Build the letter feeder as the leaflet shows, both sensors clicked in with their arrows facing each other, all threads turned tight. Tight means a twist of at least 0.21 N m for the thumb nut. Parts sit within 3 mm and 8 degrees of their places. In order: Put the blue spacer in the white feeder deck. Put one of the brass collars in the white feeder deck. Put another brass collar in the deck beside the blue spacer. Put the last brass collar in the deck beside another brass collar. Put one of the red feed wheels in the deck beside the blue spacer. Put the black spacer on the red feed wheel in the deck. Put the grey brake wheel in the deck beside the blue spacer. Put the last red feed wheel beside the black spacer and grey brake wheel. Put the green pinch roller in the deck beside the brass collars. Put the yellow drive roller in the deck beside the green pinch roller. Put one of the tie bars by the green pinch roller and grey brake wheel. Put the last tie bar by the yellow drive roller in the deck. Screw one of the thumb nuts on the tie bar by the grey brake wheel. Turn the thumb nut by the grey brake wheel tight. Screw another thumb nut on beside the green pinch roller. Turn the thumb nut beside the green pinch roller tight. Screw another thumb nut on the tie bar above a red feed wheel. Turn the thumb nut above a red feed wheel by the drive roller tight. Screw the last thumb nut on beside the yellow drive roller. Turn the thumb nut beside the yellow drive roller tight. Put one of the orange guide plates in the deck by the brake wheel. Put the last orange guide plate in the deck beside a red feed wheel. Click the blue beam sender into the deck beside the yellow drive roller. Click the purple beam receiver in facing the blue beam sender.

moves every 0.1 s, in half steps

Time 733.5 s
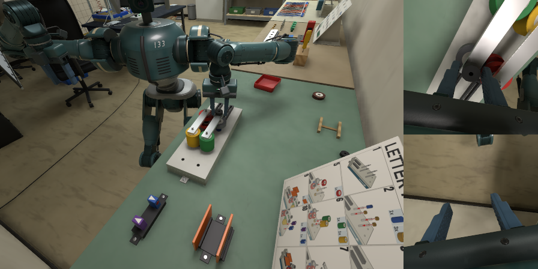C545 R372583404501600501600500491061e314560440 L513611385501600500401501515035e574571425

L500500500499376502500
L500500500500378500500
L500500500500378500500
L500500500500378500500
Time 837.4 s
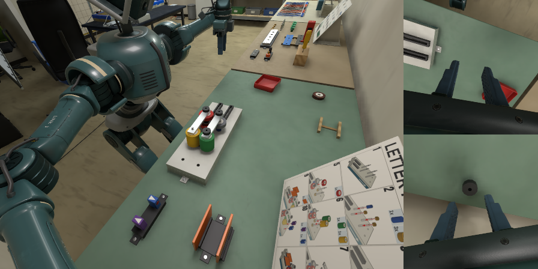C545 R467629235501598480600501507043e413576298 L520583460500600500536500593037e521560528

R503544505e498506499
R502548501
R502534501
R500518500
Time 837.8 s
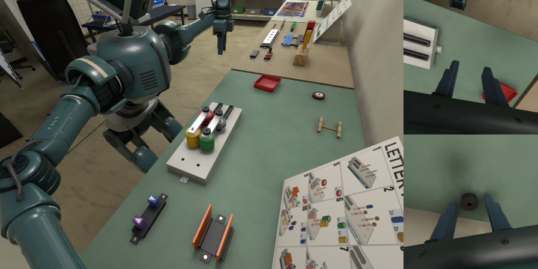C545 R468638235500598480600501507043e414577298 L520583460500600500536500593037e521560528

R500506500
hold
hold
hold
R498502499498500499460
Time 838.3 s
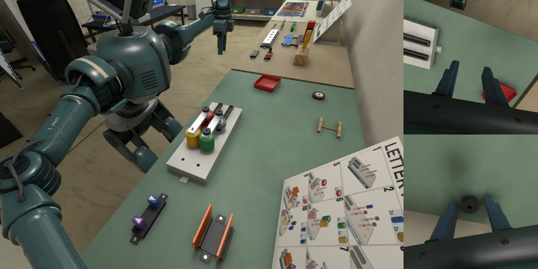C545 R468639235501598480600501507043e414578298 L520583460500600500536500593037e521560528

R498502499498500499460
R498502499500500500460
hold
hold
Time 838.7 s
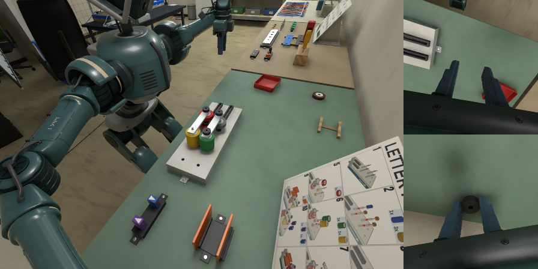C545 R468639235501598479600501507027e413578298 L520583460500600500536500593037e521560528

hold
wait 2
R499478502500498500500
R501454511500494500500
R507442540500482500500
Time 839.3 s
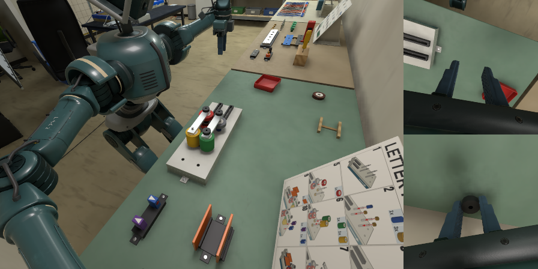C545 R468635236501598479600501509027e412576298 L520583460500600500536500593037e521560528

R516448573502470501500
R519458593502464501500
R521466602503464499500
R521474606503464499500
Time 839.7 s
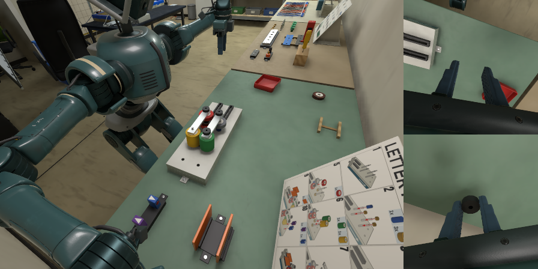C545 R471625254506598480595501532027e401574299 L520583460500600500536500593037e521560528

R522478604502466501500
R521480606502466501500
R521480606502464501500
R522480609503462499500
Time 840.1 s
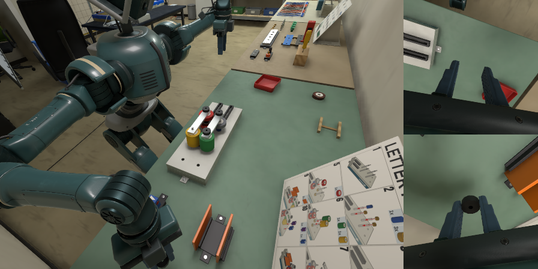C545 R475620276511598482584501555027e396574300 L520583460500600500536500593037e521560528

R522482609504464499500
R521482608502464501500
R521480608502464501500e515490499
R521480606502464501500e522486497
